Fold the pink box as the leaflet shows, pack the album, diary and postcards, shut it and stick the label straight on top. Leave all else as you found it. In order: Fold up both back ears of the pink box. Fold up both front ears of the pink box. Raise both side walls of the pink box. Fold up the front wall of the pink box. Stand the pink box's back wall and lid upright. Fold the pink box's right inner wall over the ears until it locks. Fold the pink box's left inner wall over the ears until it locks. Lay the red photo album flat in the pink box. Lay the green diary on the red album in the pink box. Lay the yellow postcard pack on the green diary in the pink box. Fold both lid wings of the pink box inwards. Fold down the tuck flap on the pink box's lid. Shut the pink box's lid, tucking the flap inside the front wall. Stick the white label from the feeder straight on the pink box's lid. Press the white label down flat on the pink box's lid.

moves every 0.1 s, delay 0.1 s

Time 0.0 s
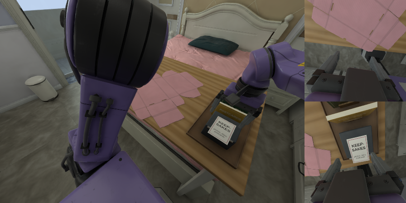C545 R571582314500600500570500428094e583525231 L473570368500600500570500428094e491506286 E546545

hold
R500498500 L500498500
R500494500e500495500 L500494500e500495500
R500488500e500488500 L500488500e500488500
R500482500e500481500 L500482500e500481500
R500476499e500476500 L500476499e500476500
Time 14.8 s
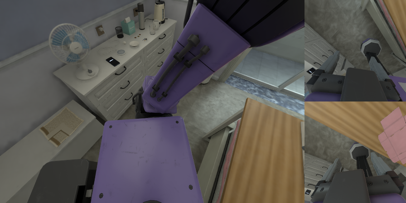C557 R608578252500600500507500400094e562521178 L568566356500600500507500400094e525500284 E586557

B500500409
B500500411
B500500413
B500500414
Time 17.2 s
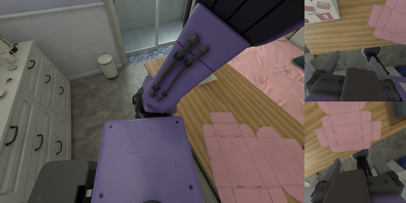C557 R608578252500600500507500400094e564521181 L568566356500600500507500400094e524500286 E586557

hold
hold
E494500
E474499
E444497
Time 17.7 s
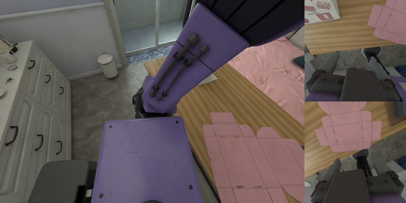C557 R607578255500600500509500400094e565521182 L565566358500600500509500400094e522500286 E584557

E410495
E380494
E357492
E344492
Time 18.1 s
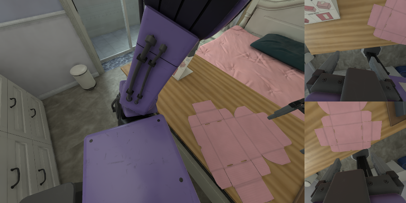C556 R589578297500600500550500413094e581521214 L507567374500600500550500413094e499500290 E560556

E342492
E351492
E371493
E399494
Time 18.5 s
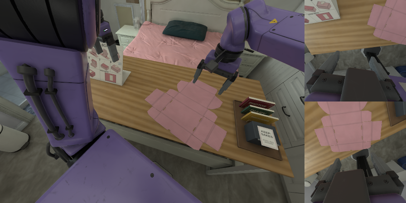C554 R534579337500600500592500460094e577522265 L423567350500600500591500460094e466501278 E523554

E435497
hold
hold
hold
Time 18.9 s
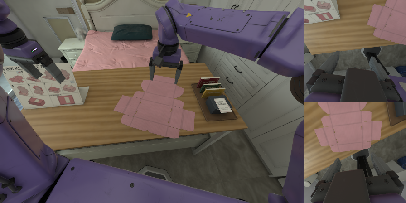C553 R511579342500600500598500481094e568522281 L400568331500600500598500480094e457501270 E511553

hold
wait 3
L501501501
L502505506498501501500
L506512514494503503500e497503513
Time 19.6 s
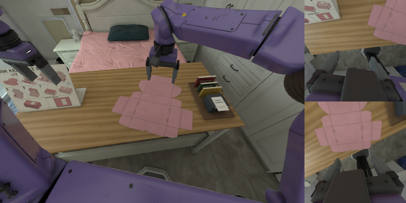C553 R510579342500600500598500481094e568522282 L399568331499600499598501481094e456501270 E510553

L510521524491506505500e494506522
L517531535488508507500e492510530
L524542544486511509500e490515539
L533552552486513509500e488521546
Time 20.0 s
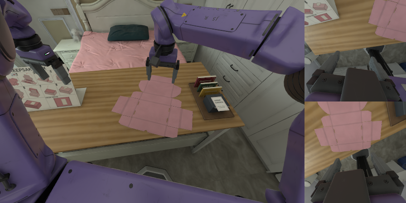C553 R510579342500600500598500481094e568522281 L404577340492599488596504473094e454504279 E510553

L542563556487515509500e486526551
L553572559490515507500e485533553
L563578559494515504500e483539554
L572580557498513500500e482545552
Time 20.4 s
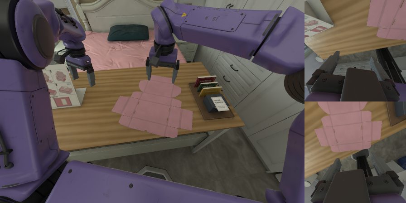C553 R510579342500600500598500481094e568522281 L419599359480595476590508456094e449514296 E510553

L577579553503510496500e481550548
L578574548506505492500e480553543
L574565544509500489500e479554537
L565555541510495487500e478553531
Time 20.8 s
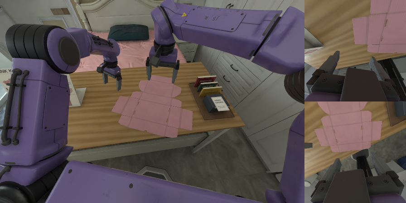C553 R510579342500600500598500481094e568522281 L444623375484597481586504449094e443532312 E510553

L553545538511490486500e477550524
L540536536510486486500e479548519
L527528533510484487500e480541513
L516521529508484489500e482536509
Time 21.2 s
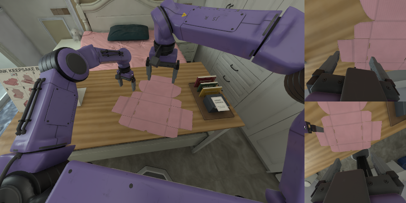C553 R510579342500600500598500481094e568522281 L460637387500599490592496461094e437548319 E510553

L507515523507486491500e485527507
L502510517505489494500e488519503
L500506511503493496500
hold
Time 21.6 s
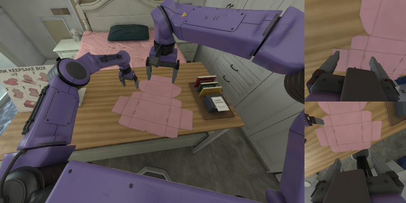C553 R510579342500600500598500481094e568522281 L462641394509600496596490473094e433556321 E510553

hold
hold
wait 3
R501500501
R503502505502502500500
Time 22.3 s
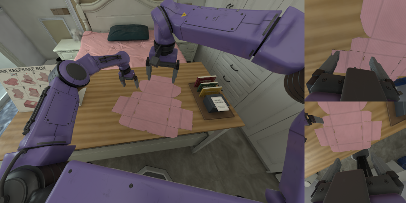C553 R510579342500600500598500481094e568522281 L461641394510599497596490474094e433557321 E510553

R506506512504504500500
R511510520508506501500
R516514530511509501500e514511507
R521517539515512502500e519514508
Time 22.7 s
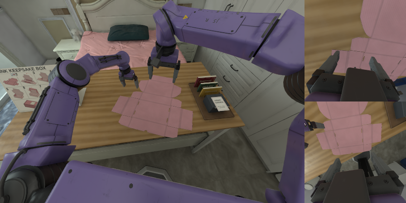C553 R513581348500600507597502476094e570523282 L461641394510599497596489474094e433557321 E510553

R524521546517514504500e522519510
R527524553521516506500e526521509
R530526557523517508500e529524509
R532527560525519511500e532529509
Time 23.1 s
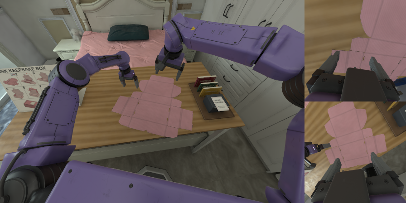C553 R521589364498596528591514461094e578530285 L461641394510599497596489474094e433557321 E510553

R533528560527519514500e535533508
R532530559528518518500e538537505
R531530554528516522500e540540502
R528531546527513526500e540543499
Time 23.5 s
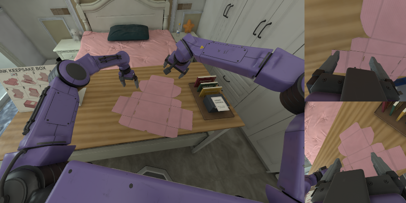C553 R532599384490582556577542451094e589542288 L461642394510599497596489474094e433557321 E510553

R524531536525510529500
R518532523522506532500
R508524511520500534500e538547487
R495509503519492534500e531539486
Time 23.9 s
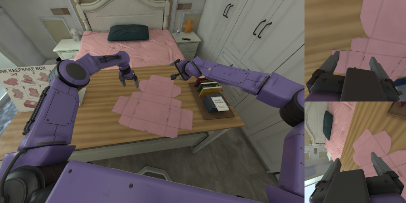C553 R539609394469555578548579463094e602557285 L461641394510599497596490474094e433557321 E510553

R478488502520484528500e515523493
R463479500518476519500
R453482493514469510500e490502507
R452496483506465502500e485501511
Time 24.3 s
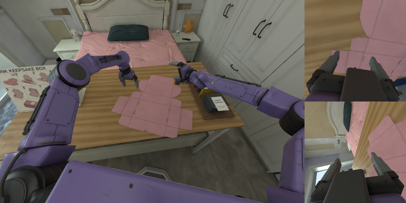C553 R529604394443532576535593488094e604562285 L461641394510599497596490474094e433557321 E510553

R460515472498464495500e484497510
R472533463489466488500e485498509
R488546460484470481500e484497510
R504554460479475475500e484496509
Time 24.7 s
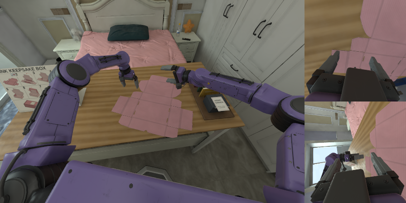C553 R518611384422542547546589498094e599562288 L461642394510599497596490474094e433557321 E510553

R520558464477480469500e484497508
R534556469477486466500e484497508
R547551476479492464500e485496507
R554543481482497463500e488497505
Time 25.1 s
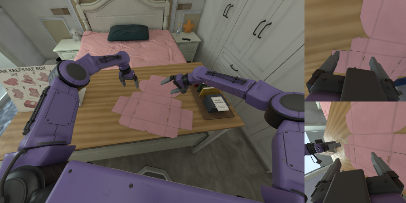C553 R527630373437575518575566489094e595561291 L461641394510599497596490474094e433557321 E510553

R558534486485501464500e488498507
R557525491488503466500e489498505
R553517495491505470500e489498506
R545510498494505475500e491497504
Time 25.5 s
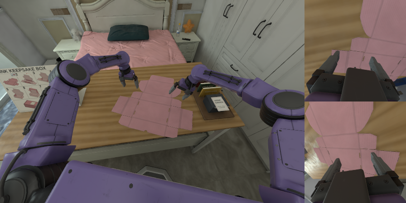C553 R545640369470595506593531480094e591561292 L461642394510599497596490474094e433557321 E510553

R536506499496505480500e493498503
R526503500497503485500e495500501
R515501500498502491500e496500501
hold
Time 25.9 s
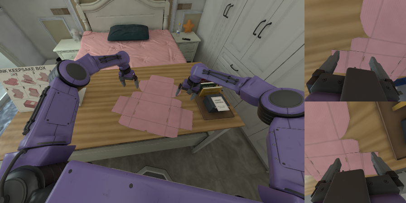C553 R555642369489599503596512475094e590560293 L461641394510599497596490474094e433557321 E510553

hold
hold
R500512500500500500460 L500512500500500500460
R500524500500500500460 L500524500500500500460
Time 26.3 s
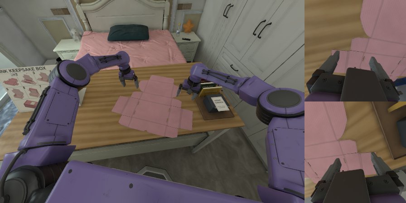C553 R556642369490599502596511474092e589561293 L461642394510599497596490474082e433557321 E510553

R500535499500500500460 L500535499500500500460
R500535500500500500479 L500536500500500500486
R500526500 L500526500
L500514500501500500500
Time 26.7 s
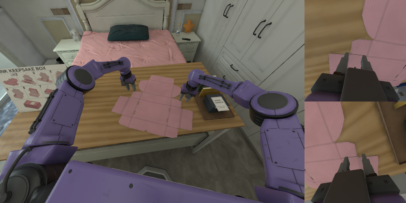C553 R556654369490599502596510474040e587566294 L461654394510599497596489474040e435564322 E510553

R500504500501500500500
R500500499
hold
hold
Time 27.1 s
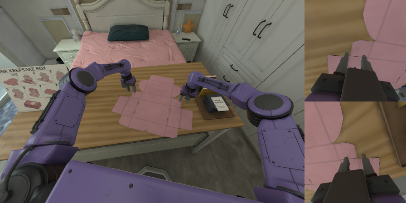C553 R556654369490599503596511474040e587567295 L461654394510599497596490474040e435565322 E510553

hold
hold
hold
R496519502 L498518502
R492535503 L496535503
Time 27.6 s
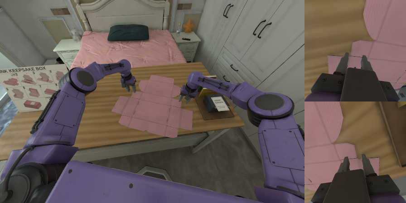C553 R556654369490599503596511474040e587567295 L461654394510599497596490474040e435565322 E510553

R491540503 L498540503
R492529504 L501530502
R491515503 L506515500
R490505502e492509501 L509505497
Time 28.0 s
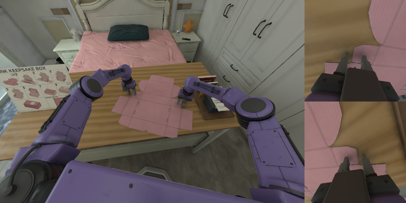C553 R553666370490599502596510474040e581575296 L461666395510599497596490474040e439575322 E510553

R489501502 L512501496
R489501503 L511501497
R492500503 L509500498
R494500502
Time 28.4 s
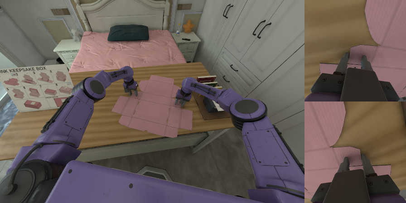C553 R550666371491600502596510474041e579576297 L464666394509600498596490474041e440575322 E510553

R495498502 L504498499
R495496501 L504496499
R495491501 L505491499
R494486501 L506487499
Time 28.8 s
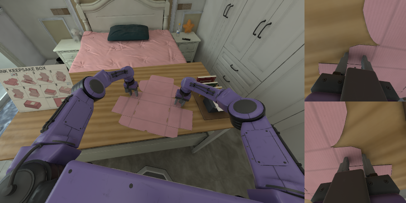C553 R550665371491600502596509474042e579576297 L464665394509600498596491474042e440573322 E510553

R490479502 L509479497
R486472503 L513473496
R480469504 L519469495
R474470505 L525471493
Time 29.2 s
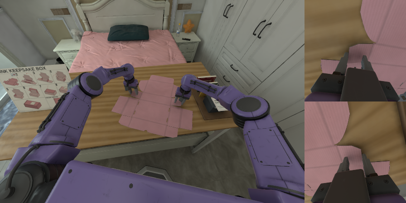C553 R548657372491600502596509474042e579571297 L466657394508600498596491474042e439566323 E510553

R470475507 L530476492
R466481508 L533481491
R463488509 L536488490
R461494510500500503500 L538494490499501497500e509496500
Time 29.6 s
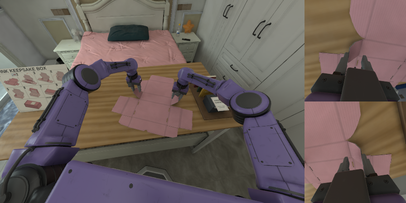C553 R539648375491600503596509474041e572568299 L475648392509600498596491474041e442559322 E510553

R459500511501500507500 L539501490497501493500e507503499
R459507511503500512500 L539507490496501488500e502510501
R461514511504500515500 L538514490495500485500e500516502
R464521510504500517500 L536521491495500483500
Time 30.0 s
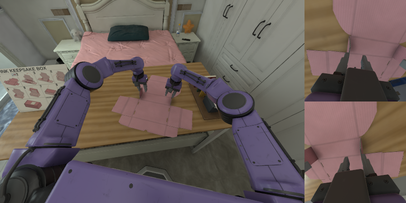C553 R526647378482598505595519474039e565571300 L488647388518598496595481474039e444560323 E510553

R469528508504500517500 L530528492495500483500
R474532508504500518500 L525532494495500482500
R481531506505500517500 L519531496496500483500
R488531503505500516500 L512530496496500484500
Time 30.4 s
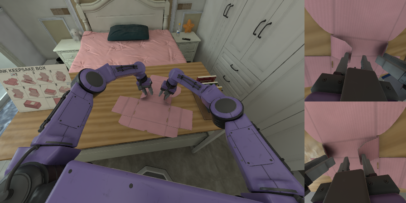C553 R517655379466594509590535476040e562581298 L497655385534594490590465476040e444570322 E510553

R494523501 L506523497497500489500
R498510501 L503510499499500495500
R500490500499500495500 L500490499501500504500
R503473497496500488500e505474504 L496473498503500513500
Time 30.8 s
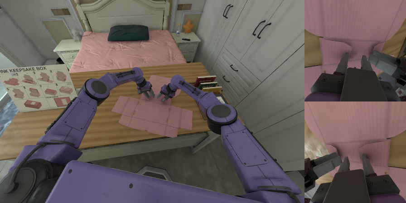C553 R515660381456589512586545477040e563585298 L499660385544589489586455476040e444576323 E510553

R508457488495500482500e517456504 L486457493504500518500
R516450475495500481500 L474450485505500519500
R521457460496500483500 L462458474505500517500
R526470450496500486500 L454470468504500514500
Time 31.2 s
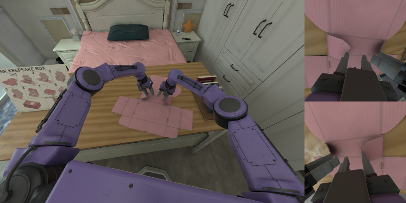C553 R518648375473596508593528475040e570569298 L494648382528596493592471474040e440555321 E510553

R527486444497500490500 L449485465502500510500
R527497441497500493500 L447496463501500507500
R527503439497500495500e540466481 L446502461500500506500e463470482
R527505438497500496500e537472480 L447505460500500505500
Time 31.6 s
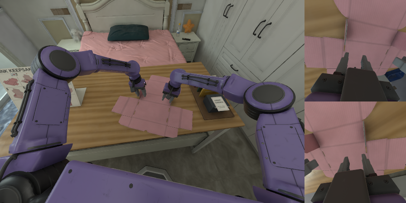C553 R526643358484599506595517475040e584553294 L478643371517598496595483474040e428540315 E510553

R527506438498500496500e533475479 L447505460500500505500
R525508439498500496500e529477479 L448507460500500504500
R522513440498500496500e524482481 L451512459500500504500
R519519441 L455519457500500503500
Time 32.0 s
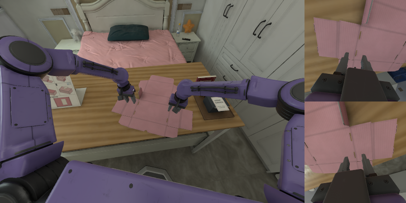C553 R535646336489599504596512474040e594546287 L459646357512599497596488474040e417534309 E510553

R515525442 L459525456
R511527446 L465528458
R506521461e505498496 L476521470
L487512484
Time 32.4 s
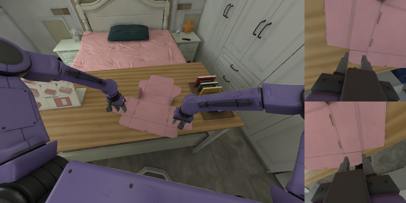C553 R539653320490599503596511474040e598543284 L448653345510599497596489474040e411532305 E510553

R501504493
hold
hold
hold
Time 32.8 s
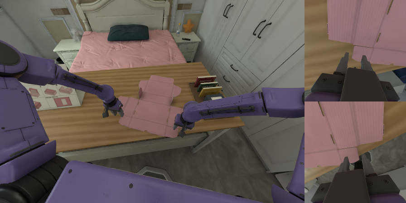C553 R540655316490599503596511474040e598543283 L445655342510599497596489474040e411532305 E510553

R498517499 L500517498
R497532499 L500532497
R496536499e489522515 L502536497
R495527501 L504527498
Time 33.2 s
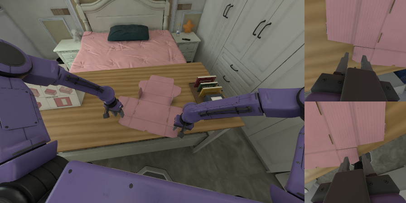C553 R539661317490599503596510474040e595547287 L445661342510599497596490474040e413536309 E510553

R493514502 L507514498
R490505501 L509505496
R489501502 L511501495
R488501503 L511500497
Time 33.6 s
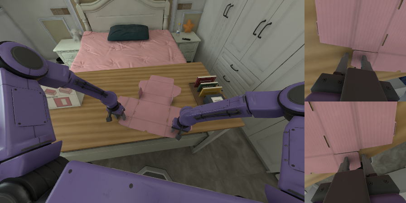C553 R537666317490599503596510474040e593550290 L448666341510599497596490474040e417538311 E510553

R491500503
R494500503 L505500500
R495498502 L504498500
R495496502 L504496499
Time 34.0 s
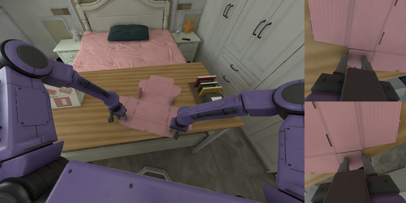C553 R535666317492600502596509474042e591550290 L449666341509600497596491474042e419537311 E510553

R494491502 L504491499
R494486502 L505487498e493494494
R490478502 L509479497e493488490
R486472503 L513473496e494484488
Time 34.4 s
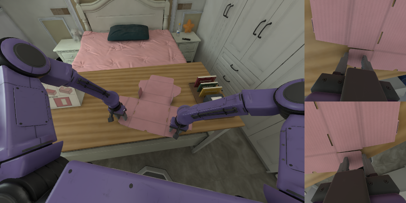C553 R535663317492600502596509474042e591547289 L449663340509600498596491474042e418535309 E510553

R480469505 L519470495e499481487
R475470507 L524471494e503481489
R470475508 L529476492e508484491
R466480509 L533481491e511487494
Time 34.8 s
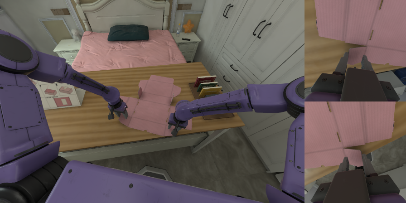C553 R529652319492600502596508474042e589542289 L455652339508600498596492474042e420527306 E510553

R463487510 L536488491
R461494511501500503500 L537494490499500497500
R460501511502500507500e485511510 L539501490498500492500
R459507511503500512500 L539507490496500488500
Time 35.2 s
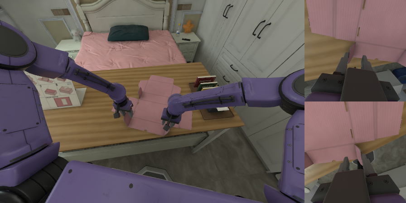C553 R519647322491600503596509474040e582541291 L465647337509600498596491474041e426524305 E510553

R461514511503500516500 L538514490495501484500
R464521510504500518500 L535521491495501482500
R470528509504500518500 L530527493495500482500
R474531508505500518500e505533508 L525530495495500482500
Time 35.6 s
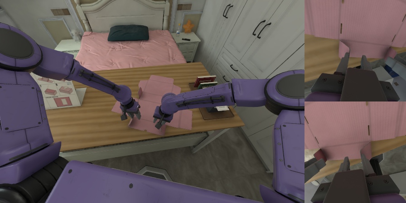C553 R506651325473596507593528475040e582548293 L479652332527596493593472475040e421532309 E510553

R481531506505500517500 L520530496495500482500
R488531503505500516500 L513530496496500483500
R494523501504500512500 L506523498
R498510500502500506500 L502510500
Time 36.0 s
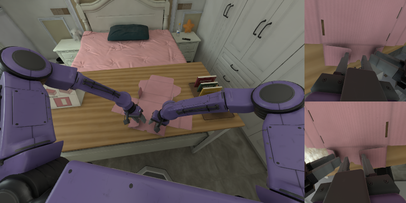C553 R501660327458590511587543476040e584557295 L484661331543589488586455477039e412548313 E510553

R499502501500500500500 L500499500500500501500
hold
L500500500
hold
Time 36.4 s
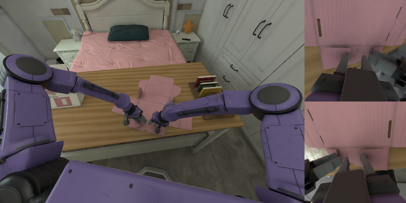C553 R501660327459590511587543476040e583558295 L484660331543590488587456477040e412547313 E510553

hold
R504480502499500493500 L497481504502500507500
R511461505497500486500 L492463509505500514500
R525448512496500482500e500464491 L483450522506500519500
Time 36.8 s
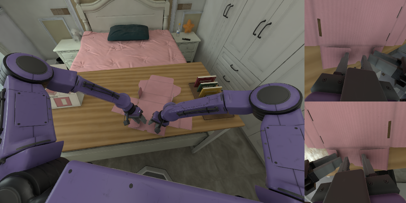C553 R502658327462592510588540476040e583553294 L484658331540591488588459476040e416540312 E510553

R540453515495500482500 L474453532506500520500
R554468516496500485500 L462467541504499516500
R564485514496500489500e529490485 L452483546503500512500e492494492
R569498511497500492500e536498483 L445496546502500508500e481508498
